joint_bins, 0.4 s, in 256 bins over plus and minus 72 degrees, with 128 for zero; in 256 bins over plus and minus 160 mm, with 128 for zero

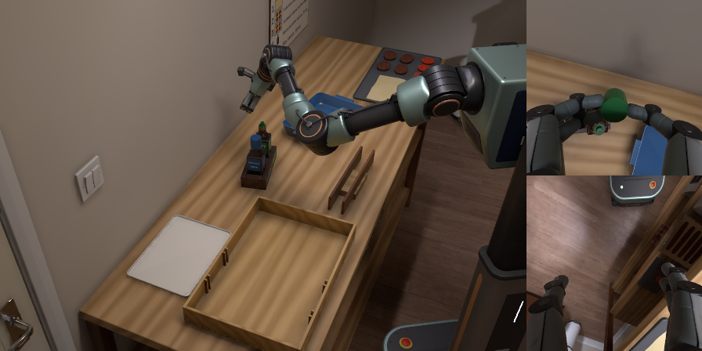R joints 26 -7 90 -7 -115 -90, 536 -195 120, 0 0 -100, 0 100 0, 126, tips 0 -75 146, 12 74 147, -12 74 147. L joints 21 55 81 36 -81 150, 557 645 227, 37 33 -87, 89 -40 22, 27, tips 0 24 129, 12 -20 131, -12 -20 130. Torso joints 832. Base. Camera -1052 822 1229, 77 -11 -63, -14 -99 0

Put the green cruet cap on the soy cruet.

128 128 128 128 128 128 255 128 128 128 128 128 128 128 128 128 145 118 119 127 95 151 25 128 128 128 128 128 128 128 128 128 128 128 128 128
